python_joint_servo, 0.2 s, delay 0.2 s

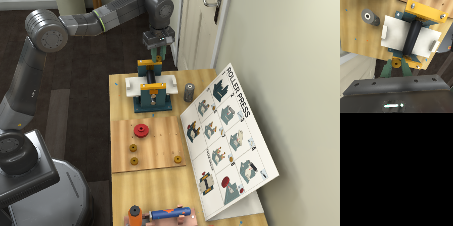R joints -2 42 38 0 100 96, 677 -46 148, 0 0 -100, -100 6 0, 26. Torso joints 227. Base. Camera 198 -833 937, 37 52 -77, 85 -52 5
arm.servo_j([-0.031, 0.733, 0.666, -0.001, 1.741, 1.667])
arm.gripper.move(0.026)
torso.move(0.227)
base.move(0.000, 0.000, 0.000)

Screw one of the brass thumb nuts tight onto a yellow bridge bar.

arm.servo_j([-0.031, 0.734, 0.665, 0.000, 1.743, 2.421])
arm.gripper.move(0.000)
